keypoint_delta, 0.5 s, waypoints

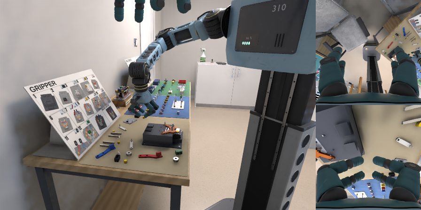R -62 328 770, 7 99 13, -93 2 36, 16, tips 19 -16 109, 19 16 109, -19 16 109, -19 -16 109. L -18 -46 294, 0 100 0, -50 0 87, 112, tips 19 66 131, 19 -66 131, -19 -66 131, -19 66 131. Base. Camera 401, 0 33 94, 100 0 0

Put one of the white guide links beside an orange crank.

R448498536446504449508503486t500501500i500499500m500500500r500500500 L500500500500500499500500499 B500500500
